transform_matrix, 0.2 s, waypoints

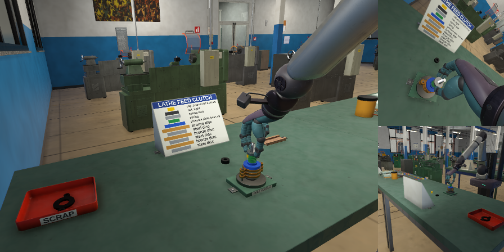R 492 -86 111, 0 0 -100, 96 -27 0, 25, tips 15 27 124, 25 67 125, 6 67 125, -10 43 56, -22 42 51. Base. Camera 73 385 395, 80 -50 -32, -54 -84 -3
matrix: 0.265 0.964 -0.002 0.492 0.964 -0.265 0.000 -0.086 -0.001 -0.002 -1.000 0.111; gripper: 0.025; thumb: 0.015 0.027 0.124; index: 0.025 0.067 0.125; middle: 0.006 0.067 0.125; ring: -0.010 0.043 0.056; little: -0.022 0.042 0.051
base: 0.000 0.000 0.000

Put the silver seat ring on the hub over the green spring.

matrix: 0.266 0.964 -0.002 0.493 0.964 -0.266 0.000 -0.086 0.000 -0.002 -1.000 0.111; gripper: 0.032; thumb: 0.015 0.023 0.124; index: 0.024 0.071 0.125; middle: 0.006 0.071 0.125; little: -0.021 0.041 0.052
